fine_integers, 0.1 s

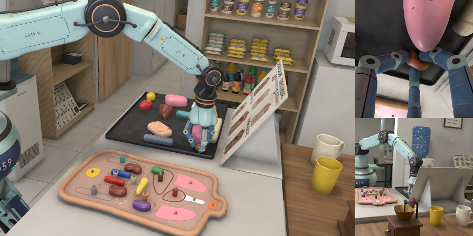R 559 300 20, -1 0 -100, 99 -15 -1, 22, tips 0 -18 146, 17 8 146, -17 11 146. Base. Camera 679 -677 582, -18 88 -43, 97 24 8
55877,30021,2005,-23793,-20423,122,2231,0,-1776,14591,1735,818,14577,-1729,1107,14604,0,0,0

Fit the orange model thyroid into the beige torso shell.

55879,30021,2353,-23792,-20423,123,729,0,-1455,14438,1098,597,14315,-1287,873,14396,1,5,0
